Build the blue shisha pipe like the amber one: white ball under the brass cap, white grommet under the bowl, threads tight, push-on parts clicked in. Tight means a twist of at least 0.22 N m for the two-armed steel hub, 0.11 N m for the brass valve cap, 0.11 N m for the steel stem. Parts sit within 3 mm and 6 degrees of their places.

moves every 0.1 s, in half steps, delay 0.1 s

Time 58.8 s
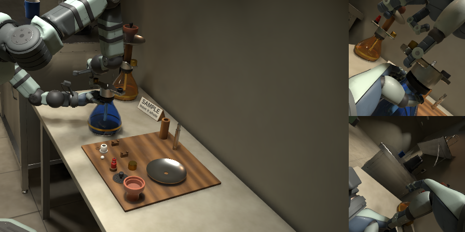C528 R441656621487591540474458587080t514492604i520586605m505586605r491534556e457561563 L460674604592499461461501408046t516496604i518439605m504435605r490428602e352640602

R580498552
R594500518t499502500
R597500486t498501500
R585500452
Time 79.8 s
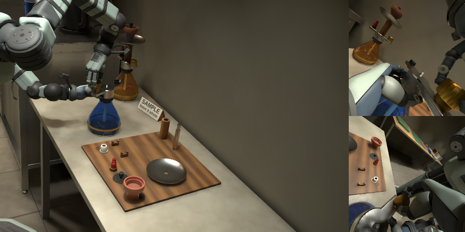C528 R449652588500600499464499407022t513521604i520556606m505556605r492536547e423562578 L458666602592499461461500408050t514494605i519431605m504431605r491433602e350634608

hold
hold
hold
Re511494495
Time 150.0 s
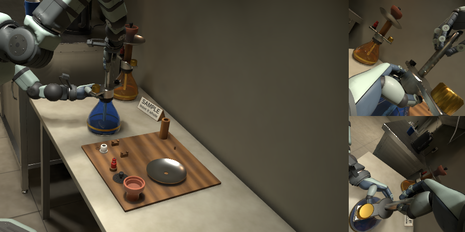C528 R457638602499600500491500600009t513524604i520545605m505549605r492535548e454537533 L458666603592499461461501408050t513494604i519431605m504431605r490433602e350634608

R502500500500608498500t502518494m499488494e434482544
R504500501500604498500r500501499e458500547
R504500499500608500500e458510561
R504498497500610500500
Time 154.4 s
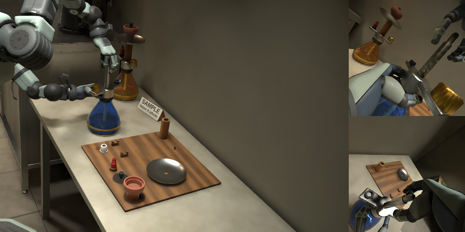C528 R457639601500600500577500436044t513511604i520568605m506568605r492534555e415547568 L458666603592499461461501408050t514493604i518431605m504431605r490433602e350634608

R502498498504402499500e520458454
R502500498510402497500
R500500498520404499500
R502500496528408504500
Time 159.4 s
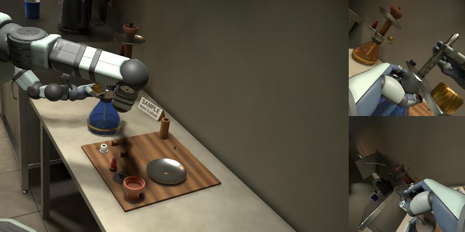C528 R458638602422500562562500578001t513533602i518547605m505547604r492535548e487600500 L459666603592499461461501408050t514493604i518430605m504430605r490433602e350634608

hold
hold
R504500497498502502500t503526485i495484492m500489493
Rt501512496i498493498m500495498
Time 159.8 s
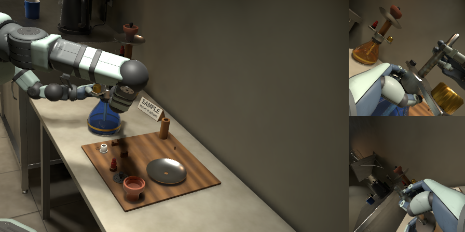C528 R458639602424500565565500576000t514533602i521546604m505546603r492536547e487601499 L459666603592499461461501408050t514493604i518430605m504430605r490433602e350634608

Rt500499500i499500500m499500500
R504498497502500498500i499501500m498501500
R504498497t500500499m499501499
Rt500501499i500500499
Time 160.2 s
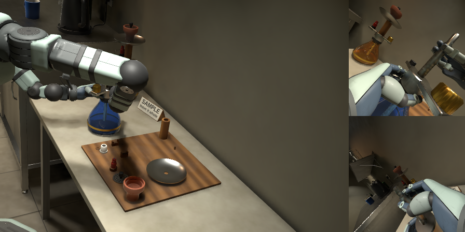C528 R458639602424500565565501576005t514530603i521548605m506547605r492536547e487601499 L459666603592499461461501408050t514493604i518430605m505430605r490433602e350634608

Rt500500499i500502499m499501499
Rt500496500i500507500m499505500r500499502
Rt499491501i500512500m499511500r500499504
Rt499486501i498515500m500515500r500499504
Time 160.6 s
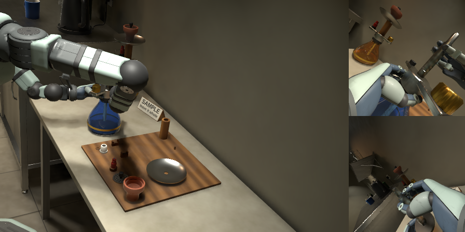C528 R458639602424500565565500576012t513526603i521552605m505551605r492536548e487601499 L459666603592499461461501408050t514493604i518430605m505430605r490433602e350634608

R505500495t499485501i499512500m500514500r500499505
R509500489500500498500t500491500m501508500r500499504
R520500472499500496500t500497500r500499503
R528502455493498491500r500500502
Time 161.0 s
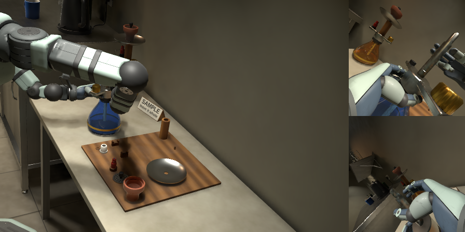C528 R460639601425500566566500575042t512512604i520566605m505567605r492534553e486601497 L459666603592499461461501408050t514493604i518430605m505430605r490433602e350634608

R533510434485494478500i500500501m500500501
R533520415478490465500t500503501i500499501m500499501e448508387
R529532401470486452500t500505500i500495500m500495500
R524544392461482439500m500495500
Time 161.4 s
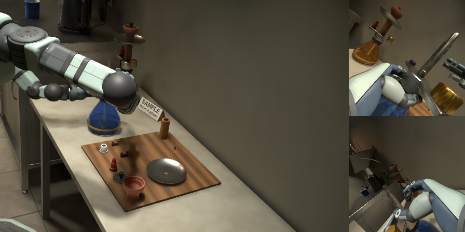C528 R467642588424519562563497578042t512512604i520567606m505567605r492534555e479602477 L459666603592499461461501408050t514493604i518430605m504430605r490433602e350634608

R518550391460480430500t500505499i499497499m500497499
R514556391463480427500t501518497i499492499m500492498r500500498
R509562394467482423500t500500501i499500500m500499500r500500501
R507566396471482424500t501512497i499493499m500493498r500500499
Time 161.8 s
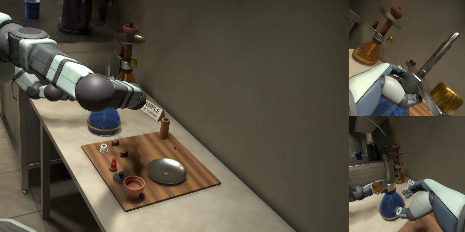C528 R473654563440568541549491587028t513520604i520561605m505561604r492534555e467597461 L459666603592499461461501408050t514493604i518430605m505430605r490433602e350634608

R505572398475480424500t500492501i500503501m500503501r500500501
R504574406479482429500
R502574418485486442500i501504501
R501568432489490458500
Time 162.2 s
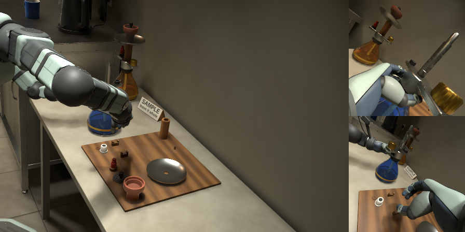C528 R477673539489598519529485595029t513520604i519561605m505561605r492534555e454591450 L459666603592499461461501408050t514493604i518430605m504430605r490433602e350634608

R502550456495494475500
R501532476497496490500
R499516490
hold
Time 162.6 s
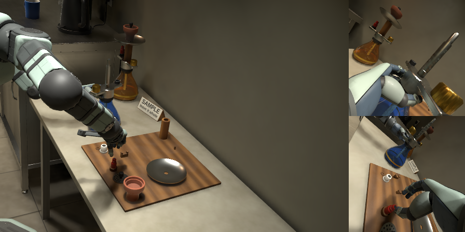C528 R478682530503599516522484596031t513517604i520562606m505562605r492534555e452593449 L459666603592499461461501408050t514493604i518430605m504430605r490433602e350634608

hold
Lm499512497r500506499
hold
hold
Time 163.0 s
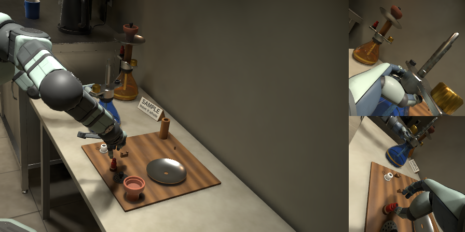C528 R478683530503599515522484596032t513517604i520562606m505562605r492534555e452593449 L459666603592499461461501408050t514493604i518430605m504430605r490433602e350634608

hold
R498498502
hold
hold
R500498500
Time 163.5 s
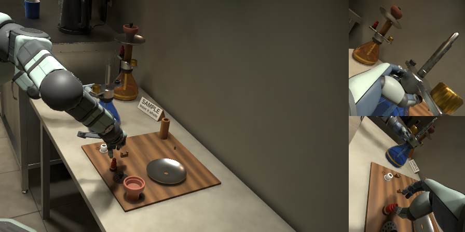C528 R478683530503599515522485596032t513517604i520562606m505562605r492534555e452593449 L459666603592499461461501408050t514493604i518430605m504430605r490433602e350634608

hold
R498502500
R500506500500500498500
R502514500
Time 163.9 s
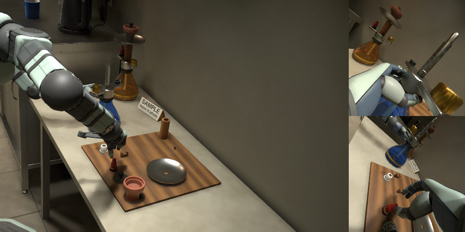C528 R478683530503599515522485596032t513517604i520562606m505562605r492534555e452593449 L459666603592499461461501408050t514493604i518430605m504430605r490433602e350634608

R502524500500500498500
R502530500t500503500i500496500m500497500
R500532500t500505500i500494500m500495500
R498528500i500494500
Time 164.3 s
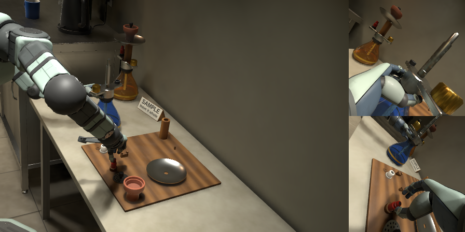C528 R479688530504599515522484596031t513518604i520561606m505561605r492534555e454597450 L459666603592499461461501408050t514493604i518430605m504430605r490433602e350634608

R498518500t500504500i500494500m500495500
R498510500t500504500i500494500m500495500
Ri500494500m500495500
Rt500503500i500494500m500495500
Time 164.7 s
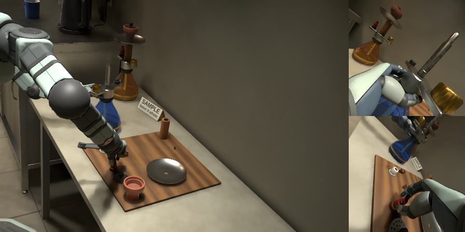C528 R479693530504599515522484596018t513523604i520553606m505555605r492534555e456599452 L459666603592499461461501408050t514493604i518430605m504430605r490433602e350634608

Rt500499500i500494499m500495500
Ri500494499m500495500
Ri500495500m500495500
Ri499500500m500495500
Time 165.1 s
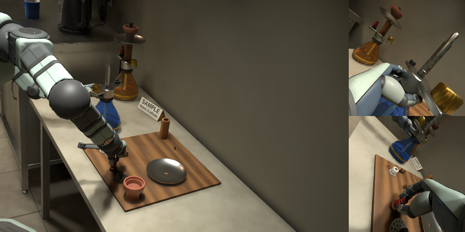C528 R479693530504599515522484596012t513523604i520547605m505549605r492534555e456600452 L459666603592499461461501408050t514493604i518430605m504430605r490433602e350634608

Rm500495500
Rt500506499i499497499m500499499
Rt501511497i499494498m499497497r500500498
Rt500509498i500495499m499498498
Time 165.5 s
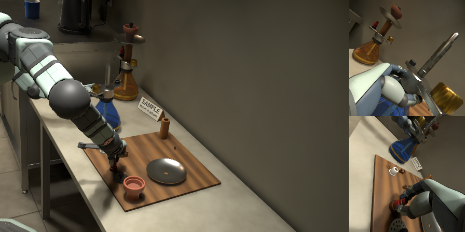C528 R479692530504599516522484596011t513522605i520546605m506546606r492534555e456599452 L459666603592499461461501408050t514493604i518430605m504430605r490433602e350634608

Rt501509498m500496498r500500497
R500498500t501509498i499495498
R500492500t501510498m500495498r500500498
R500484502i498495498m499494497r500500498
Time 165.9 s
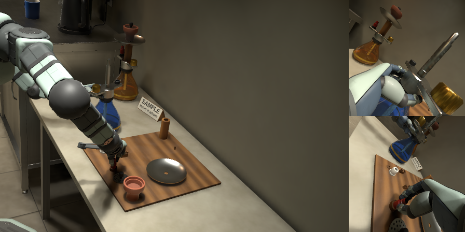C528 R479692530504599515522484596008t513524604i520544605m505547605r492534552e456599452 L459666603592499461461501408050t514493604i518430605m504430605r490433602e350634608

R504468513500496500500r500500498
R511452526500490500500t501510497r500500498
R520436547500482500500r500500498
R528424568500472500500t501511497i499494498r500500498
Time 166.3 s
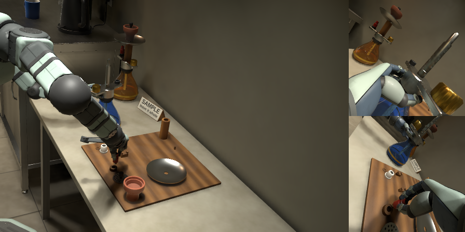C528 R480686533504599515519484597008t513525604i520544605m505547605r492534550e457596452 L459666603592499461461501408050t513493604i518430605m504430605r490433602e350634608

R531422587500464500500m500494497r500501498
R530424600500456500500
R521426607500454500500t501511497
R512426610500454500500r500501499
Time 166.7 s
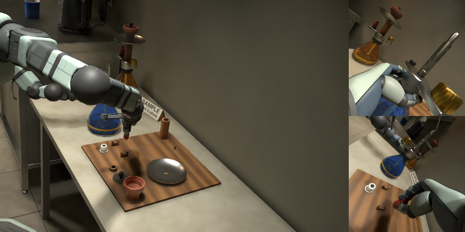C528 R486670551499599516493484598007t513525604i520544605m505547605r492535548e468593462 L459666603592499461461501408050t513493604i518430605m504430605r490433602e350634608

R502426611500454500500
R494428612500454500500t501512497m500493497
R482434611500454500500
R470434613500452500500i498494497
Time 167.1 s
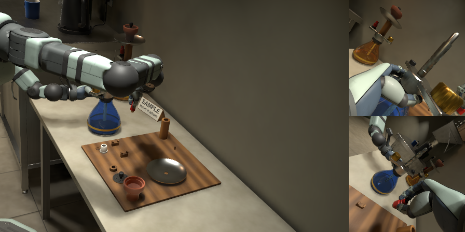C528 R487655575494599514459484590007t513525604i520544605m505547605r492536547e482596484 L459666603592499461461501408050t513493604i518430605m504430605r490433602e350634608

R458440610500454500500
R448446608500458500500
R441464599500466498500
R439480587500472498500
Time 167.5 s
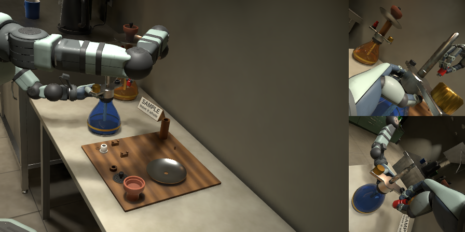C528 R478642599489599511432484571007t512525604i520543605m505547606r492536547e488594514 L459666603592499461461501408050t513493604i518430605m504430605r490433602e350634608

R450498564500484500500
R462510542500492500500
R479516520
R493512507
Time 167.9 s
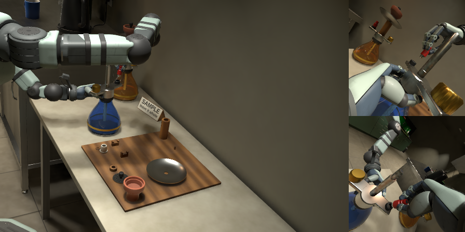C528 R467641614487599509422484561007t512525604i519543605m505547606r492536547e486592532 L459666603592499461461501408050t513493604i518430605m504430605r490433602e350634608

R498506500
hold
hold
R498500500
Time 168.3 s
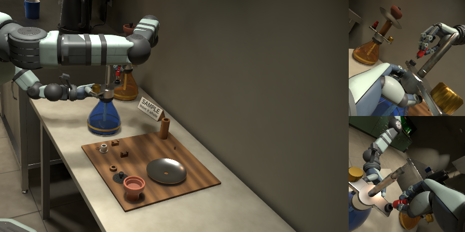C528 R467642615487599510422484561007t512525604i519543605m505547606r492536547e485593532 L459666603592499461461501408050t513493604i518430605m504430605r490433602e350634608

hold
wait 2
R496500498
hold
hold
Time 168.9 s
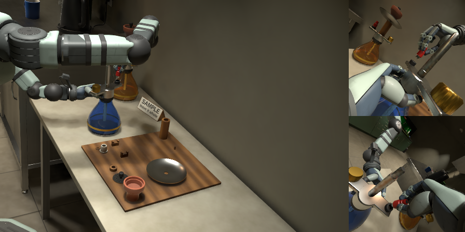C528 R467643615487599510422484561007t512525604i519543605m505547606r492536547e486593532 L459666603592499461461501408050t513493604i518430605m504430605r490433602e350634608

hold
R496500499502500496500
R494502499505500491500
R494504499505500489500
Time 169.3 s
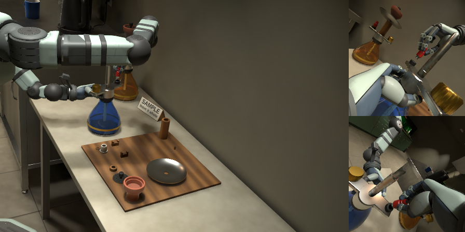C528 R466643615489599511422485560007t512525604i519543605m505547606r492536547e486593532 L459666603592499461461501408050t513493604i518430605m504430605r490433602e350634608

R494504499503500490500
R496502499503500494500t502513496i499495498m499492495
hold
hold
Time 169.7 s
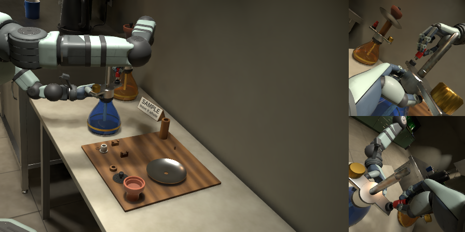C528 R466644615495599514421488560007t513525604i520543605m505546605r492536547e486593530 L459666603592499461461501408050t513493604i518430605m504430605r490433602e350634608

R496502499
R496504499
R496504498498500498500
R498504498
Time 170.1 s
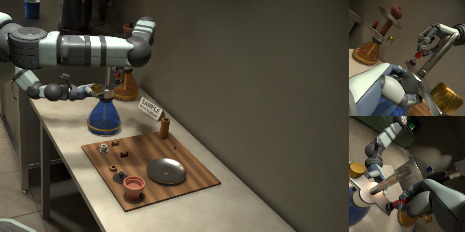C528 R466644615495599514421488560007t513525604i520544605m504546605r492536547e486593530 L459666603592499461461501408050t513493604i518430605m504430605r490433602e350634608

R498506500
R498508500
R498508500
R498506500
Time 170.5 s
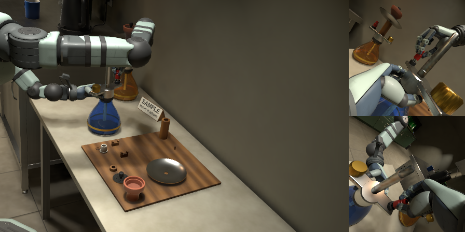C528 R466646615496599513421489560007t513525604i520544605m504546605r492536547e486594530 L459666603592499461461501408050t513493604i518430605m504430605r490433602e350634608

hold
Rt500512497i498494498
hold
hold
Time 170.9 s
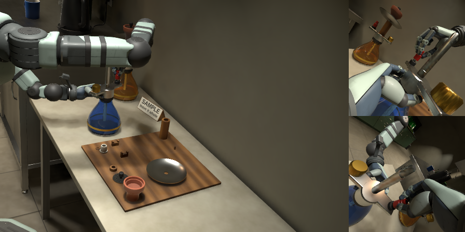C528 R466646615496599513421489560007t513525604i520544605m504546605r492536547e486594530 L459666603592499461461501408050t513493604i518430605m504430605r490433602e350634608

R498504498t500518494i498491496m500490495
R501504496t501520493i498490496
Rt501521492m500489494
R501506496
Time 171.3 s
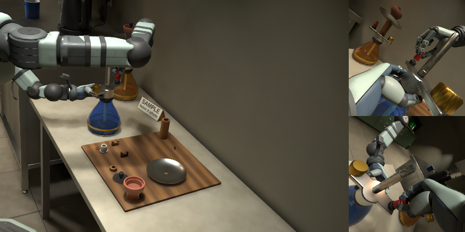C528 R466646614496599513421489560006t513526604i519543605m503546605r492536547e486594530 L459666603592499461461501408050t513493604i518430605m504430605r490433602e350634608

R502516496t501519493m501488493
R502528496i498489495m502488493
R502538496
R505546495
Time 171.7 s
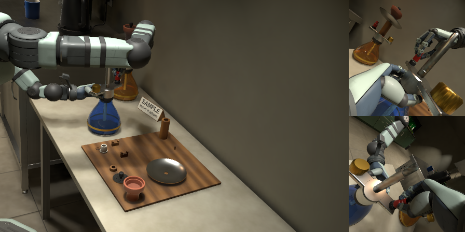C528 R466648614496599514421488560005t512527604i521543605m503546605r492536547e486594529 L459666603592499461461501408050t513493604i518430605m504430605r490433602e350634608

R504538497t503519493i496491496m502490495
R503536494t503516495i496493497m502491496
R501522496t502513496i497493497m501492496e501514506
R498508498
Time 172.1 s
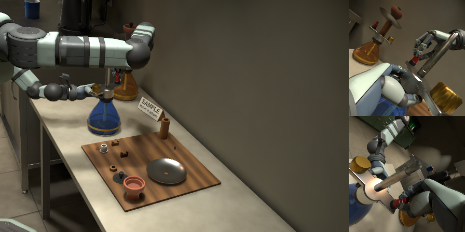C528 R466648614496599515421488560006t512528603i521544605m505548606r492536547e486595530 L459666603592499461461501408050t513493604i518430606m504430605r490432602e350634608

R498500500t502515495i497491496m499489494r500500501
R496494499t503516494
R496492499t503518494
hold
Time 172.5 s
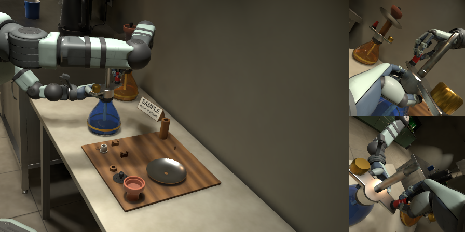C528 R466648614496599513421489560006t512527604i520543605m504548606r492536548e486595530 L459666603592499461461501408050t513493604i518430606m504430605r490433602e350634608

hold
R498494500502502500500t501510497i499495498m500494497
R498494500502504500500t500500499i500499500m500499500 Lt500472495i499516498m500509498r500504499
R498494500500500500500t500499500i500501500m500501500 L496504498t500490500i500505500m500503500r500502500
